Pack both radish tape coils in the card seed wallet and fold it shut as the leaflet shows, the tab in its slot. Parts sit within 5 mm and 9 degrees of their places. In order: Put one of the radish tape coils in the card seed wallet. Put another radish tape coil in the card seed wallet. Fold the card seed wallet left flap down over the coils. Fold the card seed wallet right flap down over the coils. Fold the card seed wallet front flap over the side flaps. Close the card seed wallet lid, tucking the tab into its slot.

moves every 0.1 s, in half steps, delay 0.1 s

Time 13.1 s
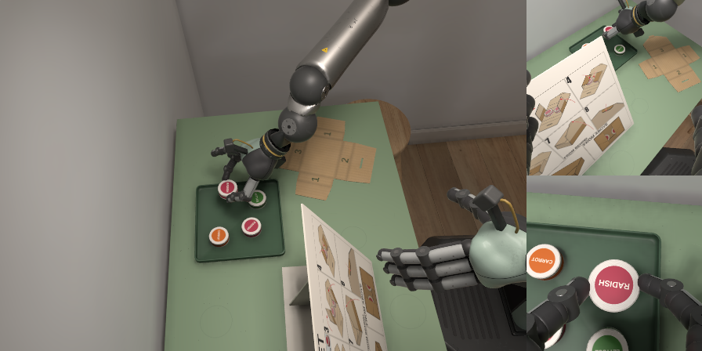C556 R475723395435575487477496597038t500471645i523587640m500527646r477594637e562643462 L550646324442560555569500573126t500576645i523426647m500426647r477426647e648630242

R614496557
R616502557
R618510556
R615512553
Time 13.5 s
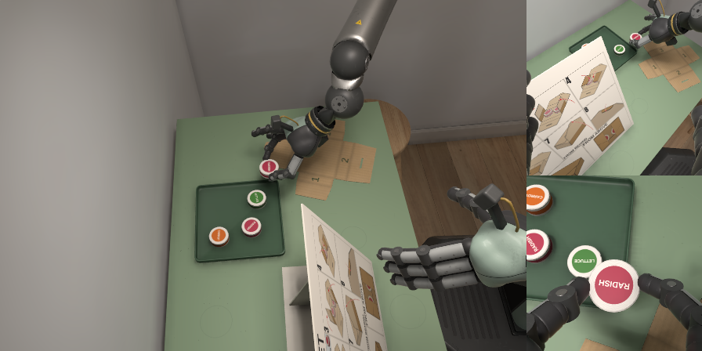C556 R499722408435574487476497597038t500471645i523587640m500527646r477594637e568641484 L550646324442560555569500573126t500576645i523426647m500426647r477426647e648630242

R612514552501500498500
R603514548
R579510535
R554508523502502500500
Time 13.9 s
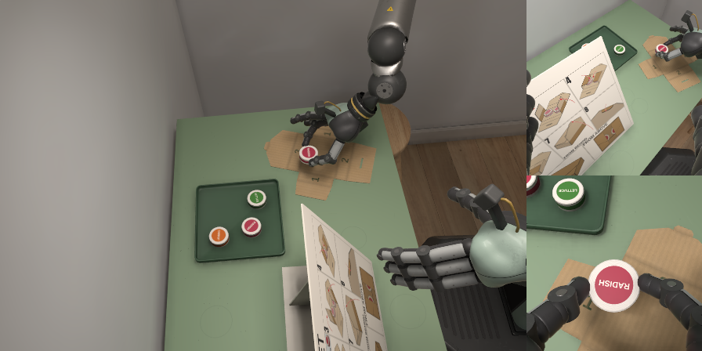C556 R522724418435575487476496597038t500471645i523587640m500527646r477594637e577642499 L550646324442560555569500573126t500576645i523426647m500426647r477426647e648630242

R526504512
hold
hold
hold
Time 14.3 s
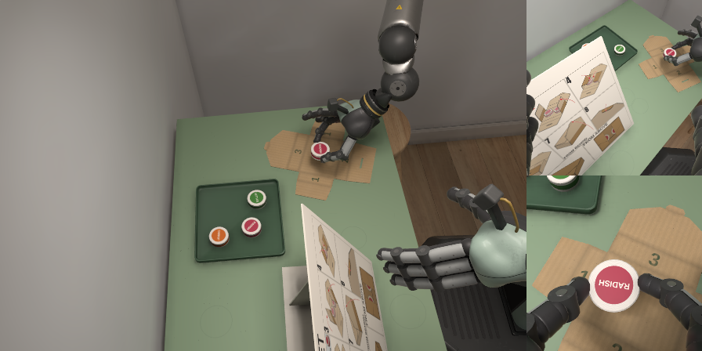C556 R527725421435575488477495597038t500471645i523587640m500527646r477594637e580642502 L550646324442560555569500573126t500576645i523426647m500426647r477426647e648630242

R502506501
R503514503
R503524503
R500530502
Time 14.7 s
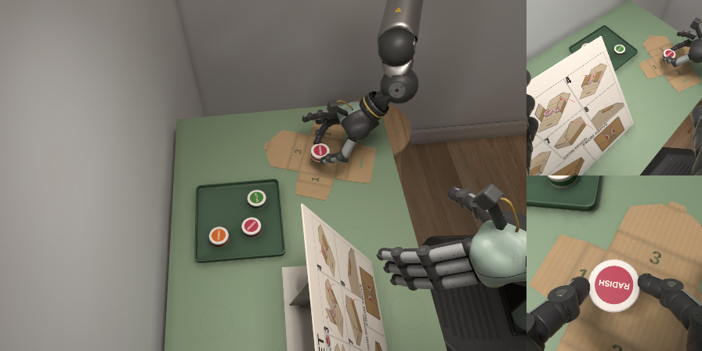C556 R527727421435575488477495597038t500471645i523587640m500527646r477594637e580643502 L550646324442560555569500573126t500576645i523426647m500426647r477426647e648630242

R502530501
R502526501
R502522501
R502518501498500500500
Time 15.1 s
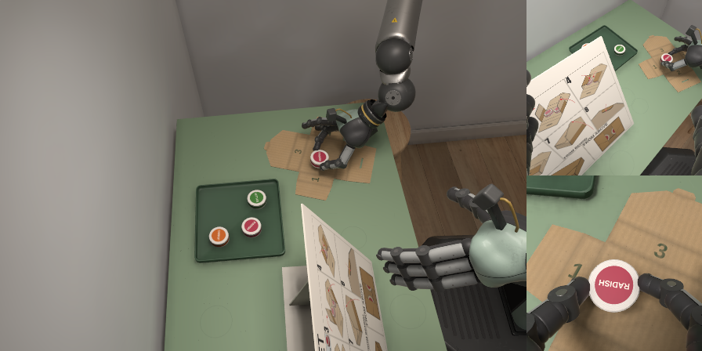C556 R527734421435575488477495597038t500471645i523587640m500527646r477594637e581647502 L550646324442560555569500573126t500576645i523426647m500426647r477426647e648630242

R502512501
R502508501t500504499m500495499
Rt500501500m500498500
Rt500499500m500501500
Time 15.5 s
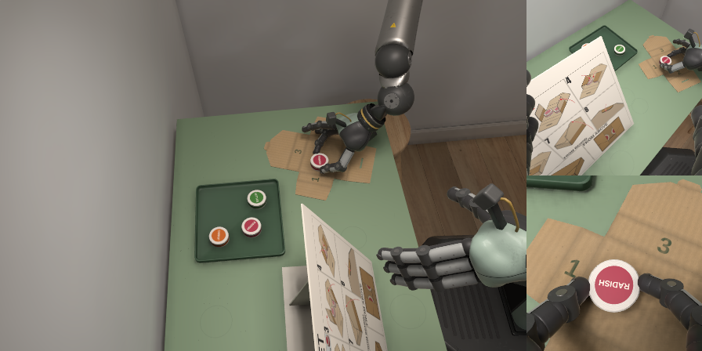C556 R527737421435575488477496597038t500471645i523587640m500527646r477594637e581648502 L550646324442560555569500573126t500576645i523426647m500426647r477426647e648630242

hold
Rt500499500m500501500
Rt500499500
Rt500497500m500503500
Rt500494500i500505497m500506500r500503498
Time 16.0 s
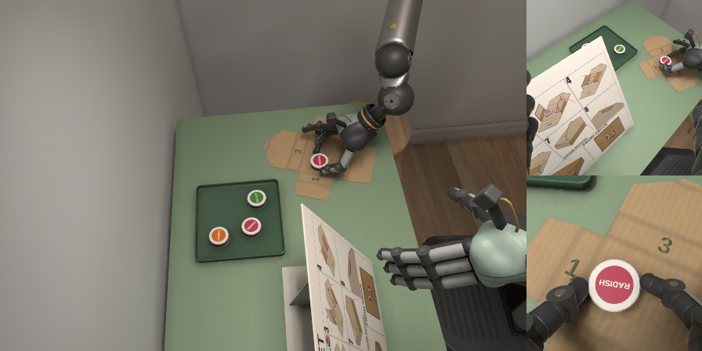C556 R527737421435575488477496597041t500470645i523587640m500529647r477594637e581648502 L550646324442560555569500573126t500576645i523426647m500426647r477426647e648630242

Rt500494500i500510494r500506495
Ri500512492r500505496
Ri500509493r500507494
Ri500505495r500504497
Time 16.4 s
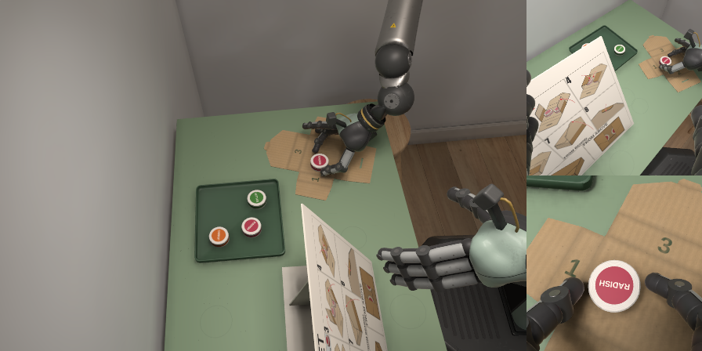C556 R527737421435575488477496597052t500465645i523596634m500534647r477597634e581648502 L550646324442560555569500573126t500576645i523426647m500426647r477426647e648630242

Ri500503497r500504496
Ri500503498
hold
hold
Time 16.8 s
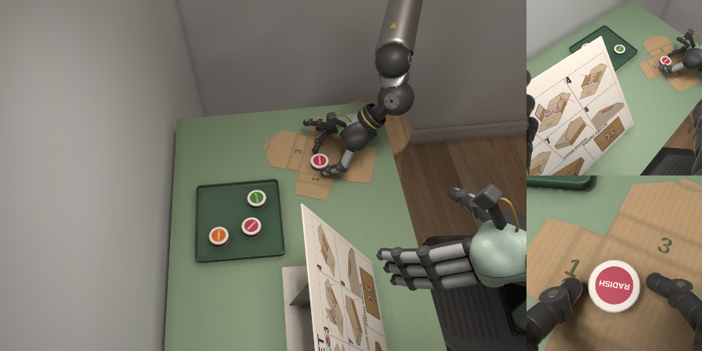C556 R527737421435575488477496597053t500464645i523602630m500534647r477601630e581648502 L550646324442560555569500573126t500576645i523426647m500426647r477426647e648630242

R502490501
R504478501
R504464499
R498454492500498500500
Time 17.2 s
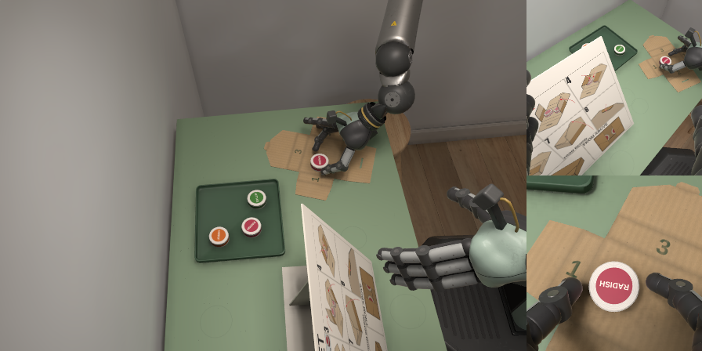C556 R527735421435575488477496597053t500464645i523603629m500534647r477602629e581647502 L550646324442560555569500573126t500576645i523426647m500426647r477426647e648630242

R479456476500494500500
R457466455500492500500
R434480436500488500500
R422490421500486498500
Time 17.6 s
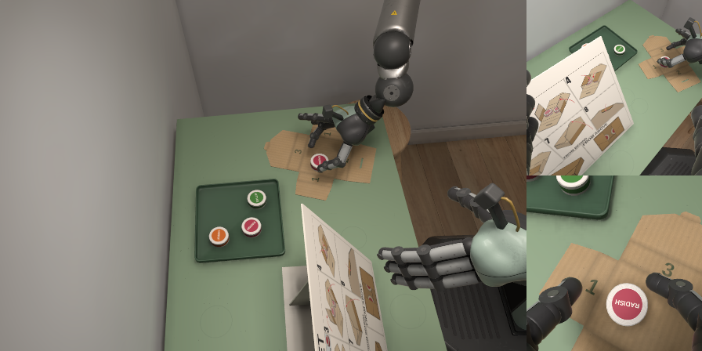C556 R522726415436575485473496596053t500464645i523603629m500534647r477602629e578644499 L550646324442560555569500573126t500576645i523426647m500426647r477426647e648630242

R418496416500484498500
R418498414500484500500
R420498415500484500500
R423498417500486500500
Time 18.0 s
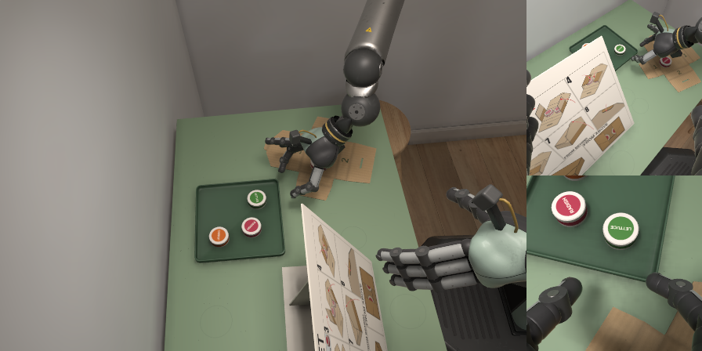C556 R504726397439576478463497593053t500464645i523603629m500534647r477602629e568644483 L550646324442560555569500573126t500576645i523426647m500426647r477426647e648630242

R434504428500488502500
R451510445499490502500
R472514470499494502500
R489512490
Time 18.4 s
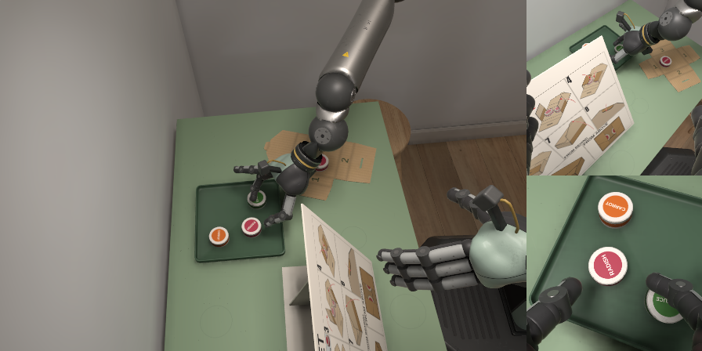C556 R490727380441576472454497589053t500464645i523603629m500534647r477602629e563645466 L550646324442560555569500573126t500576645i523426647m500426647r477426647e648630242

R498506500
hold
R502500501
hold
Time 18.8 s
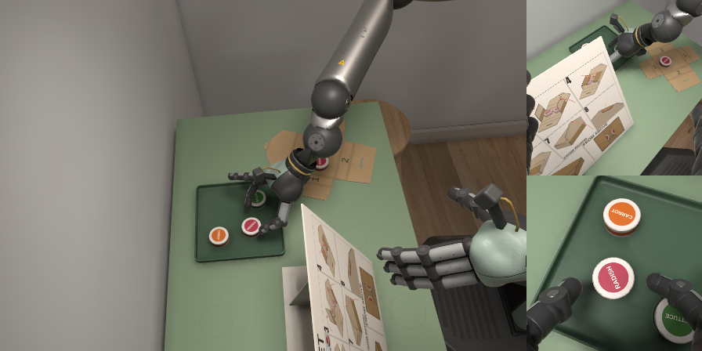C556 R488729378441575472453497588053t500464645i523603629m500534647r477602629e562646463 L550646324442560555569500573126t500576645i523426647m500426647r477426647e648630242

R502498501500498500500
hold
R498500500
R495506497
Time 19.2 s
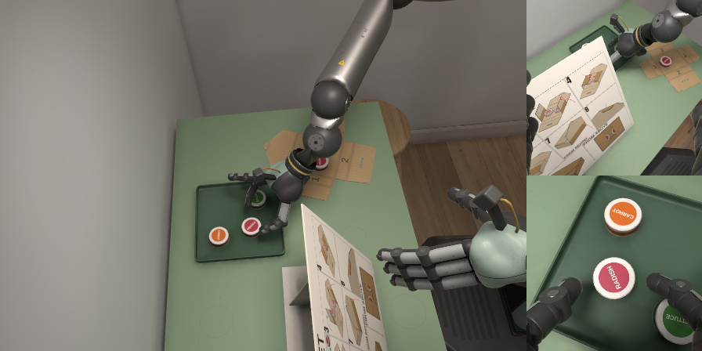C556 R488729378441575471453496588053t500464645i523603629m500534647r477602629e562646464 L550646324442560555569500573126t500576645i523426647m500426647r477426647e648630242

R493514496
R491520496
R491524496
R496522499e497502480
